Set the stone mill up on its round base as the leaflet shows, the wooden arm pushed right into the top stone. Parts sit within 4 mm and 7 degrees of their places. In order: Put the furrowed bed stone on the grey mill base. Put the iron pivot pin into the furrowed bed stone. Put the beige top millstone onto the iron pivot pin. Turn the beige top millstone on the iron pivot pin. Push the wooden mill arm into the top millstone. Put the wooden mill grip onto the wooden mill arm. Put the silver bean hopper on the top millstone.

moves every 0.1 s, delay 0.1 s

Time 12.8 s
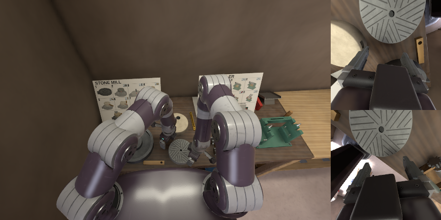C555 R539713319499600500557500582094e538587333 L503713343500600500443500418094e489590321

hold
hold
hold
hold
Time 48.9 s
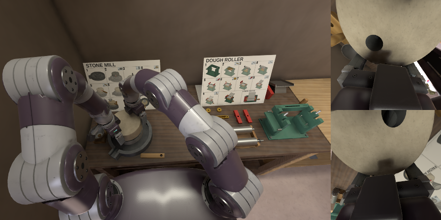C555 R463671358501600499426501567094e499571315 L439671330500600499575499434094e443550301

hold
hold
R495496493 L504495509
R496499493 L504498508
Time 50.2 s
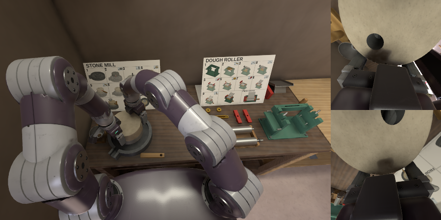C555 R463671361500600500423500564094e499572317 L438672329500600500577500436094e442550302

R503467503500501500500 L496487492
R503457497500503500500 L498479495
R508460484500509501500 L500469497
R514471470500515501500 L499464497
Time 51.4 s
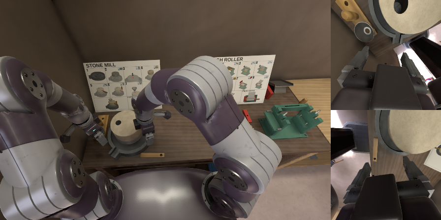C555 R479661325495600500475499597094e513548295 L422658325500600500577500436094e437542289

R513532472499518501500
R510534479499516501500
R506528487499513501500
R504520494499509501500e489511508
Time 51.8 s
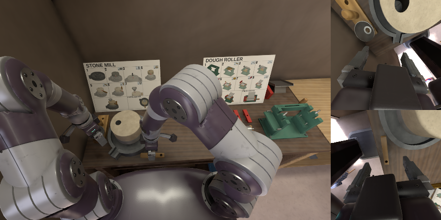C555 R483675316494600500499500600094e508553296 L422658324500600500577500436094e437542289

R502511498
R501503499500501500500
hold
L501499499
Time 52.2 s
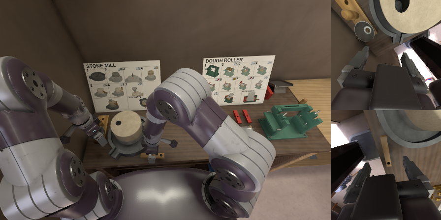C555 R483678315493600500503500600094e506556298 L422659324500600500577500436094e436542290

hold
hold
R501500500 L502499500
R502500500
L502499500
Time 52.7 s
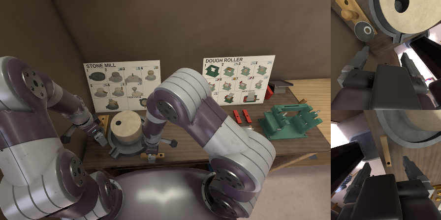C555 R483678315493600500503500600094e506556298 L422659325500600500577500436094e437542290

hold
hold
hold
R501510500500500500460
R500521501500499501460
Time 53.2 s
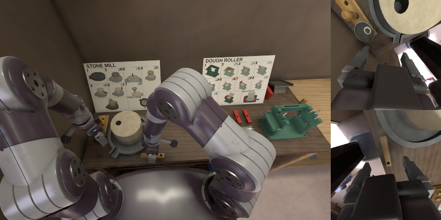C555 R484678315493600500503500600094e506556298 L422659325500600500577500436094e437542290

R500529502500499501466
R500533502
R501530500
R501523499
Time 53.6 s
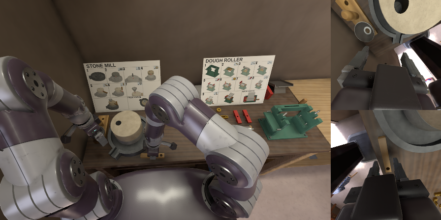C555 R483690316493600500502501600042e503566302 L422659325500600500577500436094e437542290

R501516499
R500511499
R500505499
hold
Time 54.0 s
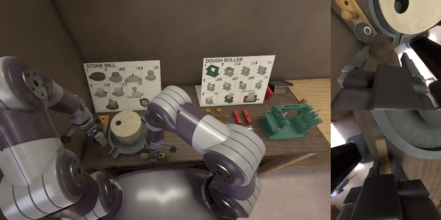C555 R484698316493600500502500600042e501574303 L422659325500600500577500436094e437542290

R501499500
hold
R501500499500500500460
R501500499500500500460
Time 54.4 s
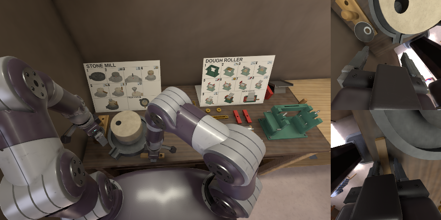C555 R484699316493600500502500600036e501574303 L422659325500600500577500436094e437542290

R501499499500500500464
hold
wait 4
R500497500
R500487500
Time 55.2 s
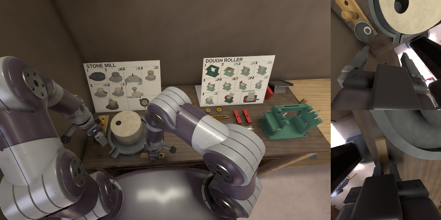C555 R484699316493600500502500600021e501574303 L422659325500600500577500436094e437542290

R501475498
R503461495500498500500
R504451492500497500500
R505446492
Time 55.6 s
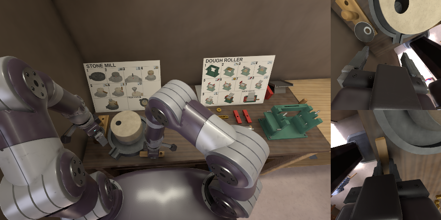C555 R484689315493600500501500600021e504565301 L422659325500600500577500436094e437542290

R506446493500498499500
R505446498500497499500
R504447504
R504453514499498499500
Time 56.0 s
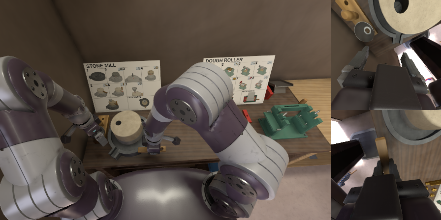C555 R485663314492600501497499600021e517544289 L422659325500600500577500436094e437542290

R502462523499498499500
R500476526500498500500
R500490522
R500497513
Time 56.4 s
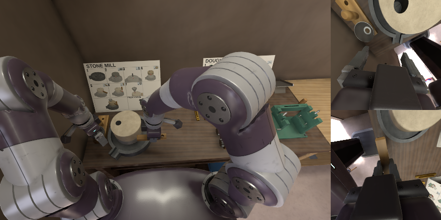C555 R486650323492600500495500600021e522541289 L422659325500600500577500436094e436542290

hold
hold
hold
R501499499
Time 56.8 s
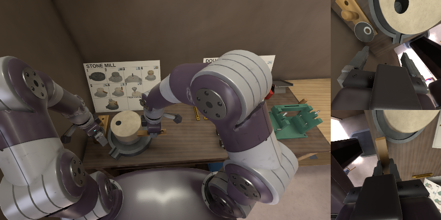C555 R485649325492600500495500600021e522541289 L422659325500600500577500436094e437542290

R501500501
R503506508
R505513516
R507519523500500500500
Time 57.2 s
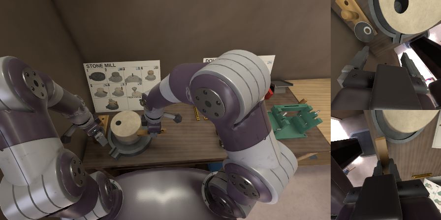C555 R486651327492600500494500600021e520543293 L422658325500600500577500436094e437542290

R507521528
R508522529
R508523528
R506522527501500500500
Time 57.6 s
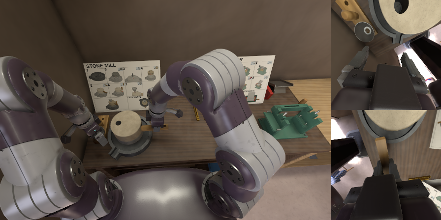C555 R489661339493600499494501600021e518550304 L422659325500600500577500436094e437542290

R503518524
R496511515
R490505505
R488501500
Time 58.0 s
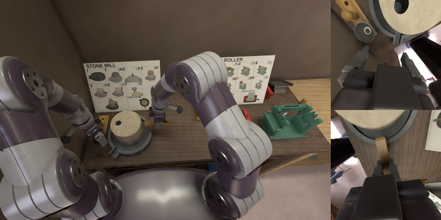C555 R489668347493600499494500600021e515556310 L422659324500600500577500436094e437542289

R487499498
R488499498
R488499499
R488498499
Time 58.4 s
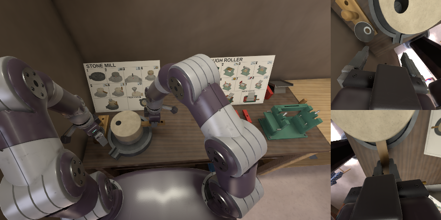C555 R483668347493600499494500600021e512557310 L422659325500600500577500436094e437542290

R487498498
R488498498
R490498499
R494498499
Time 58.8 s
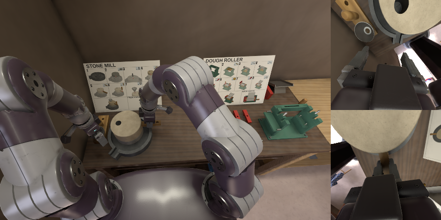C555 R479668347493600499494500600021e510558310 L422659324500600500577500436094e437542290

hold
R500498499
hold
R500498499
R499498499
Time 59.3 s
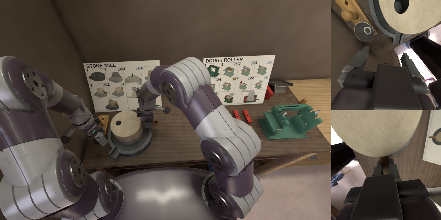C555 R477668347493600500494500600021e509558310 L422659324500600500577500436094e437542290

R498498499
R497498499
R498498499500501501500
hold
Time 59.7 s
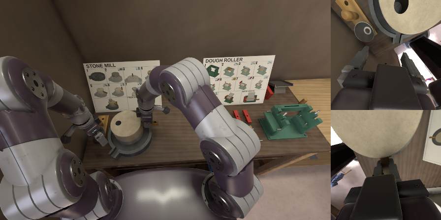C555 R476668347493600499495500600021e508559310 L422658324500600500577500436094e436542290

R498498499
hold
hold
R500499499500500500500
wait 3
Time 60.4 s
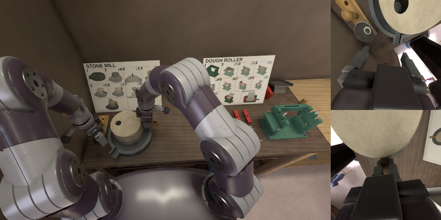C555 R476668347493600499495500600021e508559310 L422659325500600500577500436094e436542290

R500499499
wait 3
R500499499500500500529 L497500506500495500460
L494500514501489500460
L489501523501482500474
R501498499 L486502529500477500500
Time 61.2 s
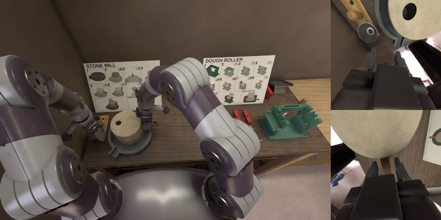C555 R476668347494600499495500600050e508559310 L420659329500600500583500445054e436543292

R500488499500500501500 L485503533500475500500
R502478498 L485502535501474500500
R513474492500500500500 L485502534501473500500
R527477485500500499500 L485502533501474500500
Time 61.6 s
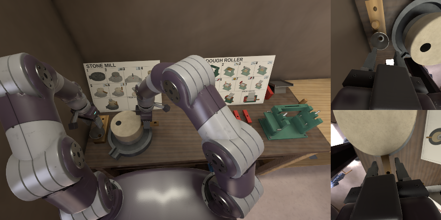C555 R478661346493600500495500600050e512553306 L413661345500600500599499484050e431550303

R538484480500500498500 L487502530501477501500
R544492478 L489501526501480501500
R547498476499500498500 L492500520501485500500
R548500476499500497500 L495500513501490500500
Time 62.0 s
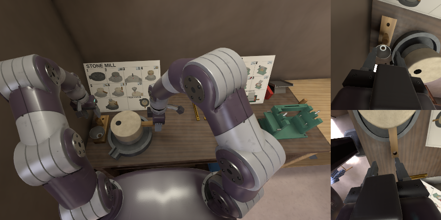C555 R492657338494600500495500600050e519547300 L408662356500600500599500512050e428555309

R548501476 L498500506501495501500
R547502476500500498500
R547502475500500497500
R547503476
